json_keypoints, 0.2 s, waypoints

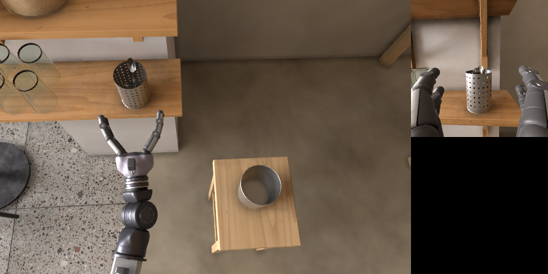R 850 -111 1084, 97 5 24, 5 -100 0, 126, tips 18 -74 147, 18 74 147, -18 74 147, -18 -74 147. Camera 485 -249 1885, 36 -6 -93, -6 -100 4
{"arm": {"points": [733.3, -116.9, 1055.1, 845.7, -37.8, 1083.8, 853.4, -183.7, 1084.2], "thumb": [18.4, -73.9, 146.7], "index": [18.4, 73.7, 146.7], "middle": [-18.4, 73.7, 146.7], "ring": [-18.4, -73.7, 146.7]}}

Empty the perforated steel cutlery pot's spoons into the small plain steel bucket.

{"arm": {"points": [733.7, -116.9, 1028.4, 845.7, -37.8, 1059.0, 853.4, -183.7, 1059.4], "thumb": [18.4, -73.8, 146.7], "index": [18.4, 73.6, 146.7], "middle": [-18.4, 73.6, 146.7], "ring": [-18.4, -73.6, 146.7]}}
